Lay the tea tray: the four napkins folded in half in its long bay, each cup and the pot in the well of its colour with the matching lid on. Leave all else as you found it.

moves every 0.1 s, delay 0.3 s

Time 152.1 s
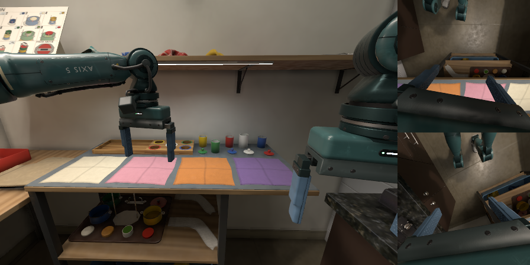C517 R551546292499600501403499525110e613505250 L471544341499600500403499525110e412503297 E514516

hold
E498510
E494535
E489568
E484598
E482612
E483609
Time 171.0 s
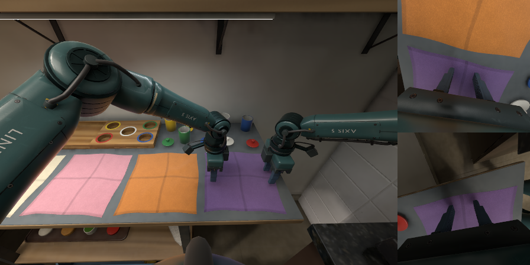C538 R564618337500600500497500400044e614532288 L516618338500600500503500600044e460522308 E500538

R500501500
hold
hold
R500501500 L500501500
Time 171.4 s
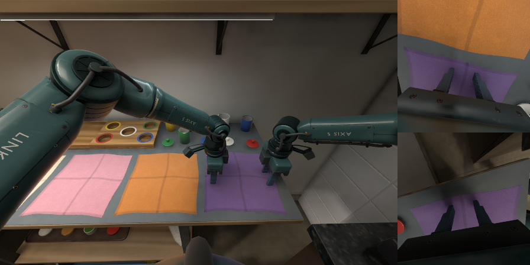C538 R564620337500600500497500400044e613533289 L516620337500600500503500600044e460524308 E500538

R500503500 L500503500
R500504500 L500504500
R500505500 L500505500500500500497
L500505500500500500509
hold
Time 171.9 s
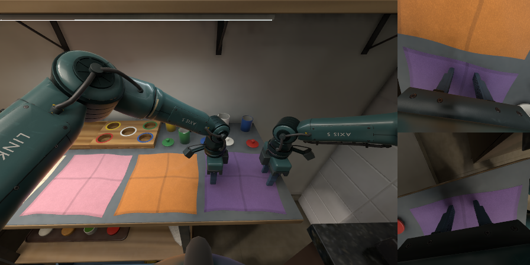C538 R564621337500600500496500400044e613533290 L516621338500600500503500600044e460525309 E500538

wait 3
R500504500499500500495 L500504500500500500496
R500504500499500500490 L500504500500500500490
hold
hold
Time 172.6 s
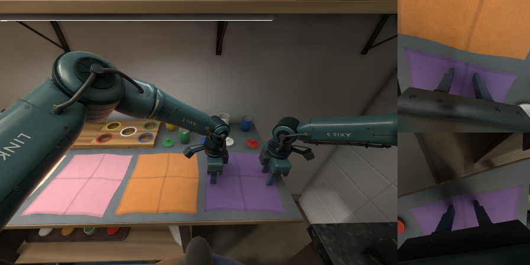C538 R564621337500600501496501400044e613533290 L516621338500600500503500600043e460525309 E500538

hold
R501504499499499500496 L500504500500500500497
hold
hold
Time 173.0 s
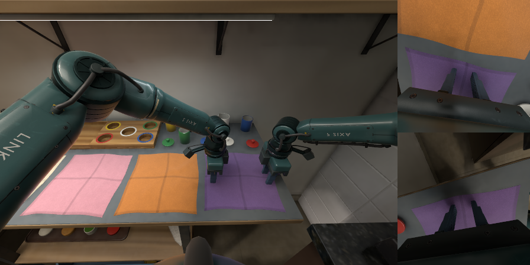C538 R564621338500600501496501400035e613533290 L516621338500600500503500600034e460525309 E500538

R501504499499500500495 L500504500500500500494
hold
R501504499499500500494 L500504500500500500495
hold
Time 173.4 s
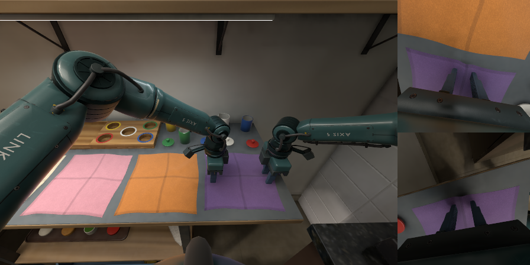C538 R564621338500600501497501400027e613533290 L516621338500600500503500600026e460525309 E500538

R500504498499500500495 L500504501500501500495
hold
R501504499
R501504499499500500495 L500504500500500500495
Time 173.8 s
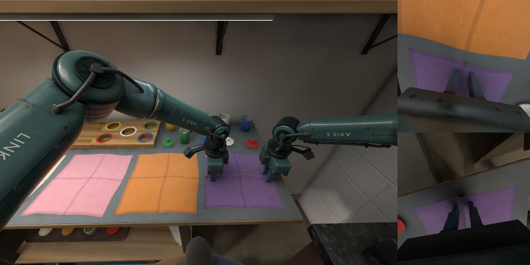C538 R564621338500600501497501400018e613533290 L516621338500600500503500600018e460525309 E500538

hold
R501504499499500500496 L499504500500500500496
hold
L500504500500500500497
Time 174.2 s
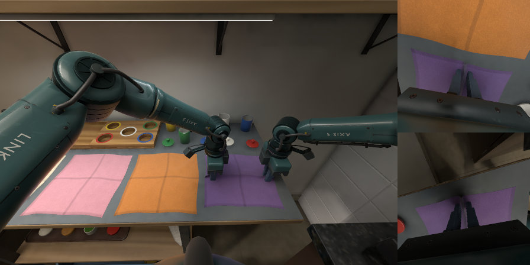C538 R564621337500600501497501400013e613533290 L516621338500600500503500600014e460525309 E500538

hold
R501504499499500500497 L500504500500500500497
R501504499499500500504
L499504500499500500505
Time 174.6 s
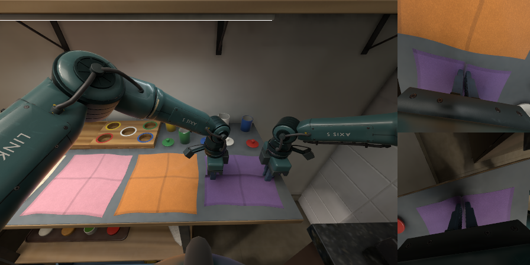C538 R564621338500600500497500400009e613533290 L516621338500600500503500600006e460524309 E500538

R500504499500500499495 L499504500499500500495
hold
R501504499499500500500
hold
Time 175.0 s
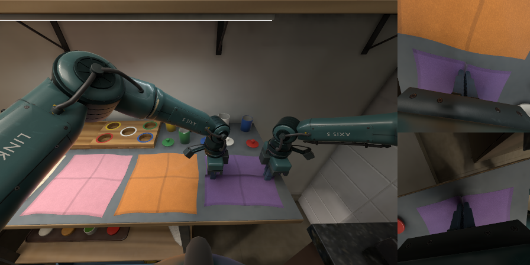C538 R564621337500600501497501400003e613533290 L516621338500600500503500600002e460525309 E500538

hold
hold
hold
hold
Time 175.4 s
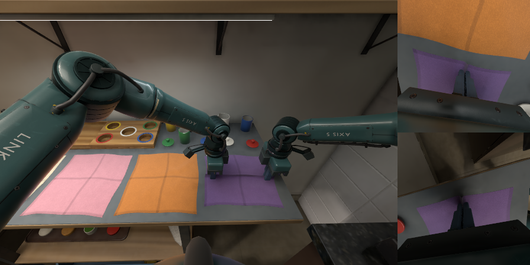C538 R564621337500600500497500400002e613533290 L516621338500600500503500600002e460525309 E500538

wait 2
Le496506502
Le487517506
Le482526508
Le482529507
L499505500e482531505
L498505500e484534504
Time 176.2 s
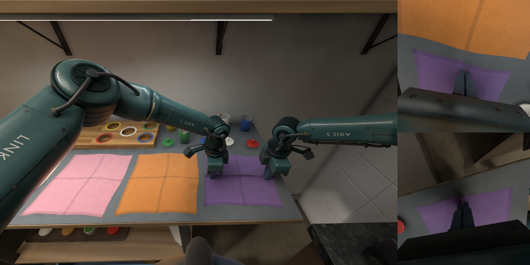C538 R564621337500600500497500400002e613533290 L516620338500600500503500600002e456530311 E500538

Le487535501
Re501502500 L498505500500500501500e489535500
L498506500e489545498
Le491541495
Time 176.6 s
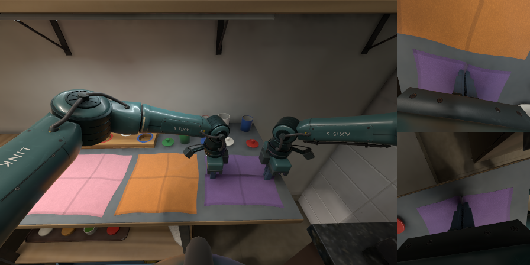C538 R564620337500600500497500400002e613533290 L517620338501600500503500600002e449541312 E500538

L497506500e496538494
Le499537492
Le502535491
L497507499e505535489
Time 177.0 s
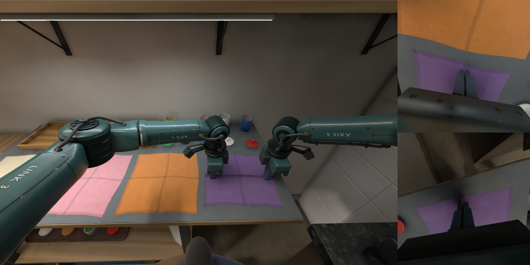C538 R564621337500600500497500400002e613533290 L517620338501600500503499600002e446554312 E500538

R501500499 L497503499e504525491
R500494499500500500500 L497497499500499502500e502509497
R500485500502499500500 L497487500501499501500
R500476501503499500500 L498477501502499500500
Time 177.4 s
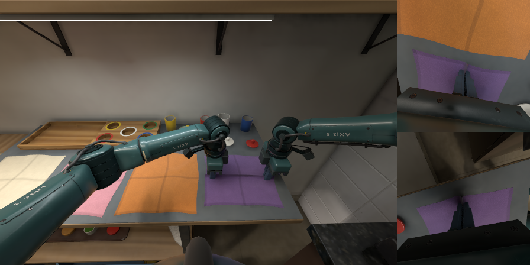C538 R564621337500600500497500400002e613533290 L517620338501600501504499600002e447571307 E500538

R500472502503499500500e504485493 L498472501503498501500
R500472502503498499500 L499472501504498501500
R499473502504498499500 L498472501504499500500
R499472502505499500500 L497472502505499500500
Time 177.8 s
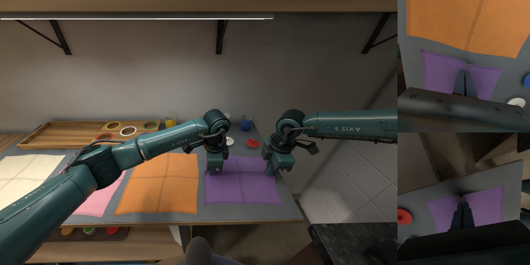C538 R563611337499600504498504400002e615529287 L516611337500600504501496600002e446568308 E500538

R496473503507500500500 L495473502508499501500
R493474504510500500500 L492474503510499501500
R487477504511500499500 L486477504511500500500
R480482504511500500500 L480482504511500500500
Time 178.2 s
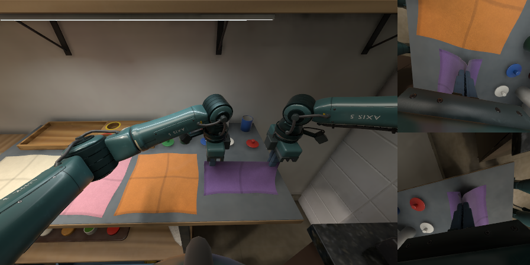C538 R562599338499599512500512401002e617525283 L515599338500599513500487599002e444562310 E500538

R476486505510499500500e491489505 L476487504510500501500
R474489505510500500500e488488508 L474489504509500501500
R474491504510500500500 L473491503509500501500
R473492504509500500500 L472492503509500501500
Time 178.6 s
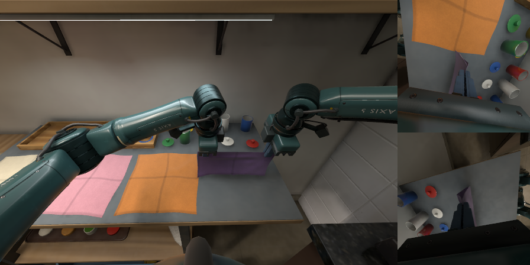C538 R554590340499596528501528404002e615520283 L507590340500596529500471596002e435559310 E500538

R473494504509500500500 L472494503508500501500
R472496503509500499500e484503516 L472495504508500500500
R473497503508499499500e491529519 L474496503508500500500
R477498503507499500500e497554519 L477497502507500501500
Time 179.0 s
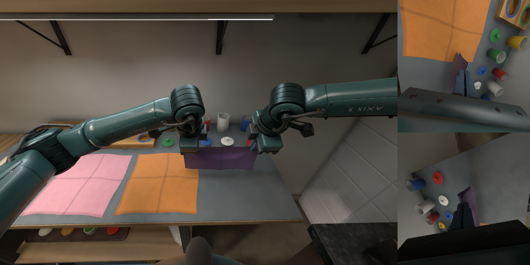C538 R542587341499591541500541409002e609517288 L495587341500591542500458591002e423558307 E500538

R481499503506501500500e495557517 L480498503506500501500
R484498503506501500500e491545513 L482498503505500501500
R483499502506501500500 L482499502505500500500
R486500501505501500500e488524508 L485499501505500500500e489500493
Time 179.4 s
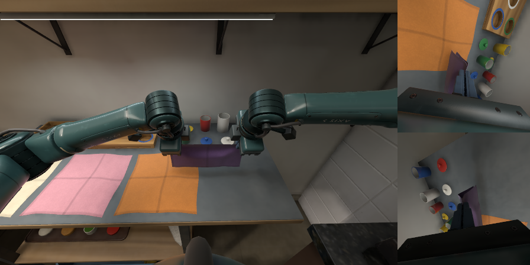C538 R533585342499587550501550413002e606529294 L486585342500586551500449586002e414558304 E500538

R490500501503500500500e491524505 L489500501503499501500e491502495
R495501501e494513503 L494499501
L498500500501500500500
hold
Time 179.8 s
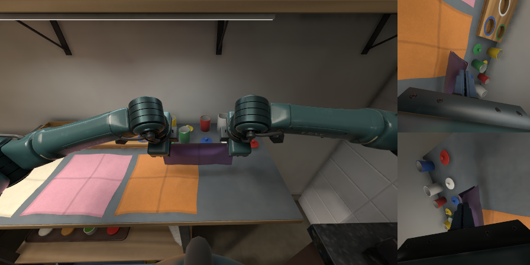C538 R526584343500583556500556417002e600546300 L478584343500582557500443582002e406558300 E500538

R501500500
hold
hold
hold
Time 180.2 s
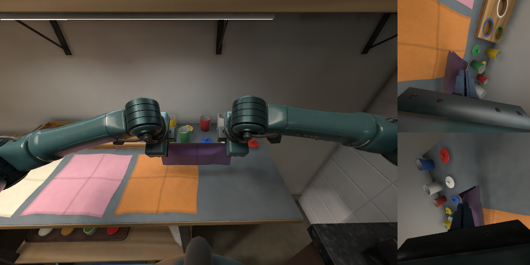C538 R525585343499582557500557418002e600546300 L478584343500582558500442582002e405558299 E500538

hold
hold
hold
hold
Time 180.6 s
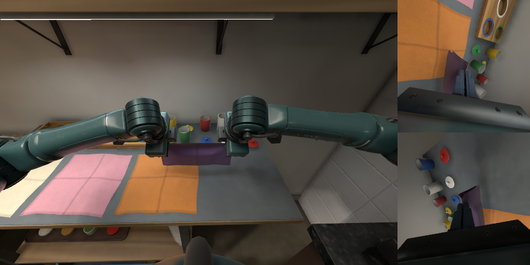C538 R525585343499583557500557417002e600546300 L478584343500582558500442582002e405558299 E500538

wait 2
B500503500
B500508500
B501515500
B501522500
B502527501
B502530501
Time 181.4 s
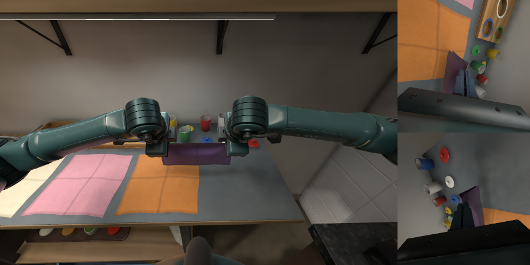C538 R525585343499582557500557418002e599546300 L478584343500582558500442582002e404558300 E500538

B502532500
B502533500
B502532500
B502530501
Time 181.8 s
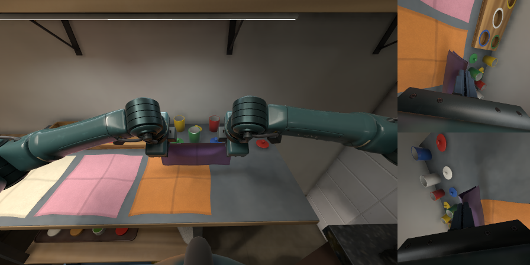C538 R525585343499583556500556417002e598546300 L478585343500582558500442582002e403558300 E500538

B502527501
B501522500
B501516500
B500509500
